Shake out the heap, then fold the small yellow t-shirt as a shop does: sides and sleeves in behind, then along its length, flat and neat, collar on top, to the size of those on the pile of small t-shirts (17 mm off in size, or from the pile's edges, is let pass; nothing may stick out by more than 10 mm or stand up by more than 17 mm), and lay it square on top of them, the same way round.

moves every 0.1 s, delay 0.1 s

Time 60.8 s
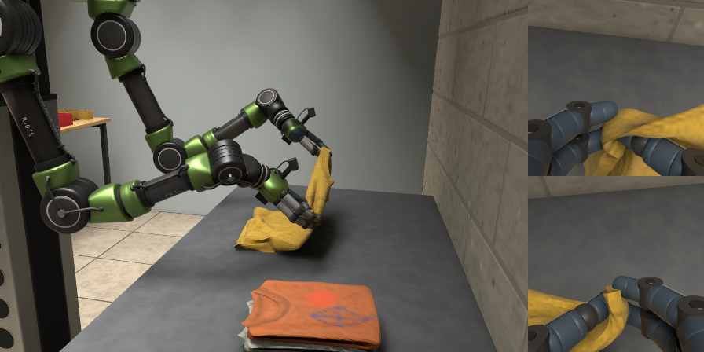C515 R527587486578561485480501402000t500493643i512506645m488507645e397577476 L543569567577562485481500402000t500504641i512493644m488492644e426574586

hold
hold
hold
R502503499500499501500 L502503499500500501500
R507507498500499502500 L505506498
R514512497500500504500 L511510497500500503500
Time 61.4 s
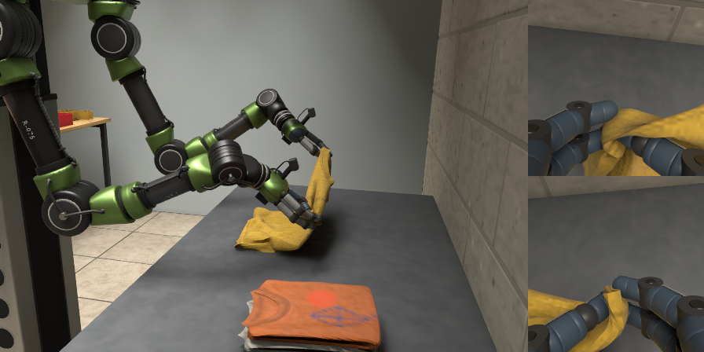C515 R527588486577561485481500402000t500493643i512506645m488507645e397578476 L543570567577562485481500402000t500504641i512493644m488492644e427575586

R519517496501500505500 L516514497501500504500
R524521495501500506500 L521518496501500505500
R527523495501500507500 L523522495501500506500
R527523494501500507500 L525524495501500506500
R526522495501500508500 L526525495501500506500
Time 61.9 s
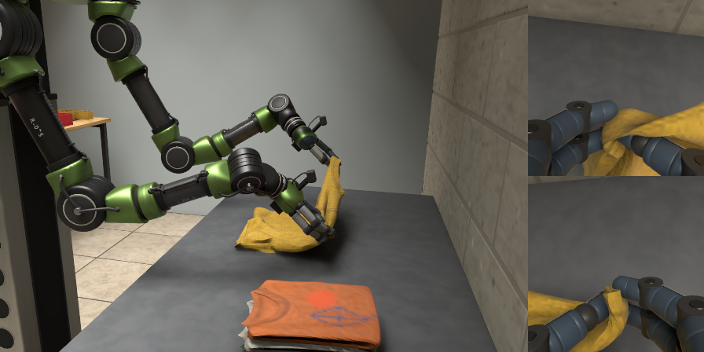C515 R536595485573567486481500402000t500493643i512506645m488507645e405575475 L550577566573567486481500402000t500504641i512493644m488492644e432573586

R523520495502500508500 L526525495501500506500
R520518496502500508500 L526525495501500506500
R515516496502499508500 L526525495501500506500
R512513497501499507500 L526525494501500506500
R509511498501500506500 L525526494501500506500
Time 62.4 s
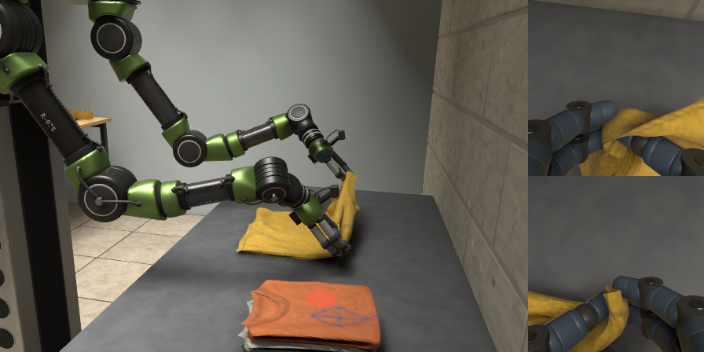C515 R544604483565575487481500402000t500493643i512506645m488507645e417570474 L561587564567573487481500402000t500504641i512493644m488492644e442568585

R506510498501500505500 L525526494501500505500
R505509498501500504500 L525527495501500505500
R504509498501500504500 L525527495501500505500
R504507499500500503500 L525527495501500505500
R503506499500500503500 L524526495501500505500
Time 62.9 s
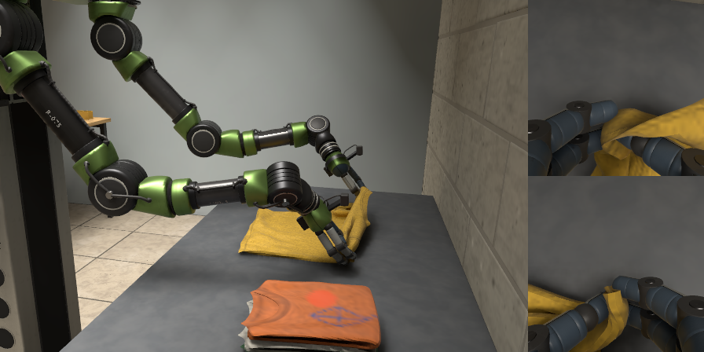C515 R547608483560579488481500402000t500493643i512506645m488507645e423566474 L571598562562578487480500402000t500504641i512493644m488492644e453560584

R501504499500500503500 L522524495501500505500
R501502499501500503500 L519522496501500504500
R500501499 L515517496501500503500
R499500499501500502500 L510513497
L505507498
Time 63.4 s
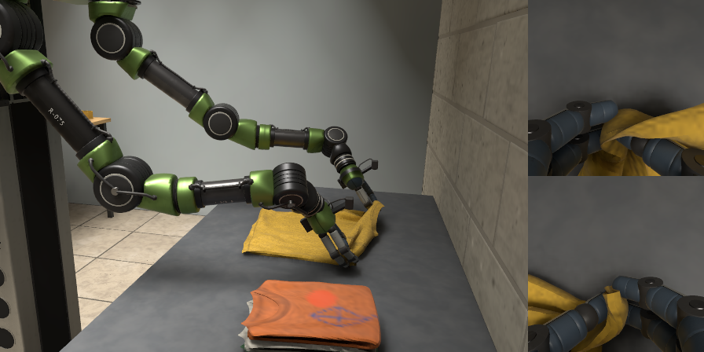C515 R548610483557581489481500402000t500493643i512506645m488507645e426564474 L580608560557581488480500402000t500504641i512493644m488492644e465546584

L501503499500499501500
hold
R499499500
L498498500500500500500
hold
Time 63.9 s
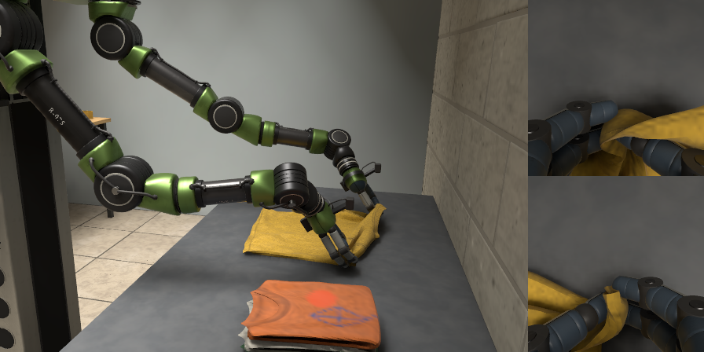C515 R548610483556582489481500402000t500493643i512506645m488507645e426564473 L581609559556582489481500402000t500504641i512493644m488492644e469541583

hold
hold
hold
R500499500 L497497500
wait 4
Lt500490495i500509496m500510496
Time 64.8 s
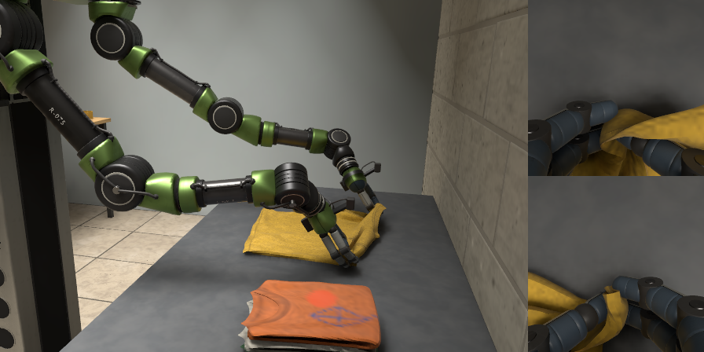C515 R548610483556582489481500402000t500493643i512506645m488507646e427563474 L581609560556582489481500402000t500504641i512493644m488492644e469542583

Rt500511495i500492497m500490496 Lt500493497i500507497m500508497
Rt500501500i500501500m500499499 Lt500494498i500506498m500507498
Rt500493502i500507502m500506501 Lt500498500i500503499m500504499
Rt500492502i500507502m500507501 Lt500505503i500498501m500499501
Rt500493502i500507501m500506501 Lt500510504i500495502m500495502
Rt500494501i500506500m500505500 Lt500512504i500492502m500492502
Rt500497500i500503500m500503500 Lt500510502i500492501m500493501
Lt500505500i500495500
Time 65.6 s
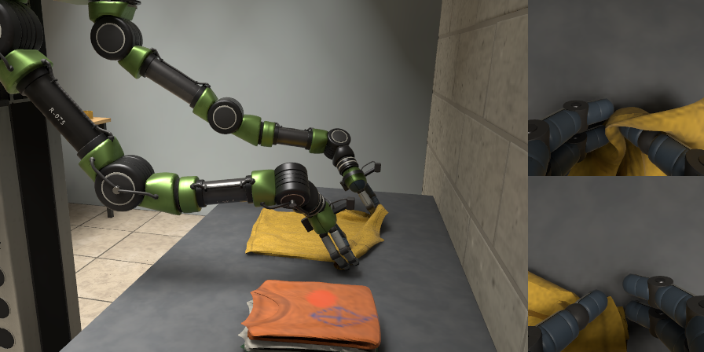C515 R548610483556582489481500402014t500484646i512515646m488514647e427563474 L581609560556582489481500402008t500513645i512488646m488488646e469542583

Li500498500
Rt500497500i500503500m500503500 Lt500503500i500497500m500497500
hold
Lt500502500
hold
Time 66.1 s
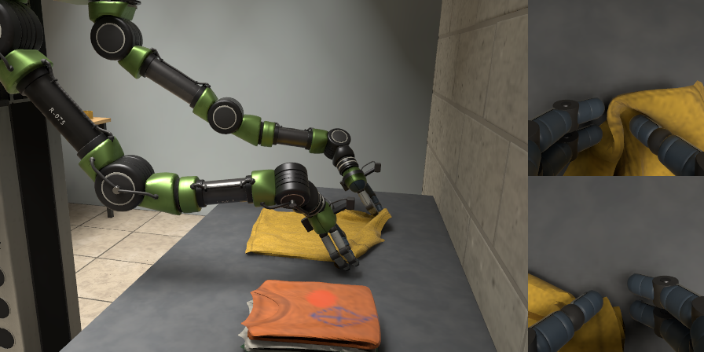C515 R548610483556582489481500402020t500481645i512518647m488518647e427563474 L581609560556582489481500402020t500520645i512482646m488482647e469542583

Rt500497500i500503500m500503500 Lt500503500i500497500m500497500
Rm500503500 Lm500497500
hold
hold
Rt500497500i500503500m500503500 Lt500503500i500497500m500497500
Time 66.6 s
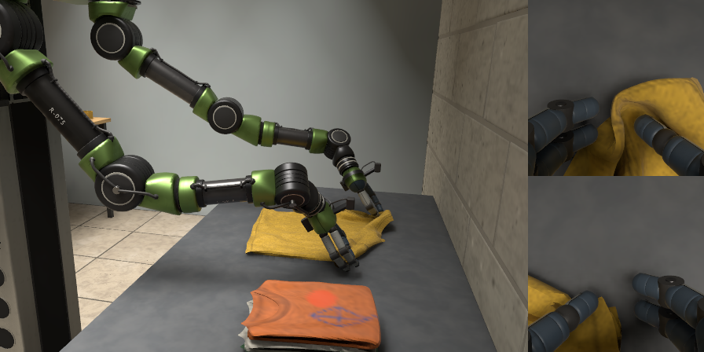C515 R548610483556582489481500402027t500477645i512521647m488521647e427563474 L581609560556582489481500402028t500523646i512479646m488479647e469542583

Ri500503500m500503500 Li500497500m500497500
hold
hold
hold
hold
hold
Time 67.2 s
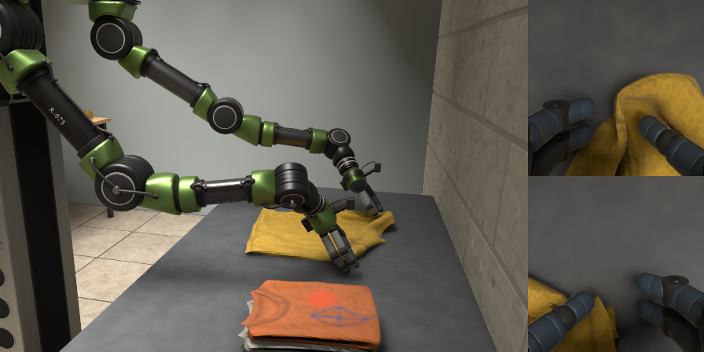C515 R548610483556582489481500402032t500475645i512524647m488524647e427563474 L581609560556582489481500402033t500526646i512476646m488476647e469542583

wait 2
R497496500t500499500i500501500m500501500 L496495501t500501500i500499500m500499500
R495492499t500497500i500503500m500503500 L494491502t500503500i500497500m500497500
R493487499 L492486503
R491482499t500496500i500504500m500504500 L489481504t500503500i500496500m500496500
R490476499t500497500i500504500 L487475504t500503500m500496500
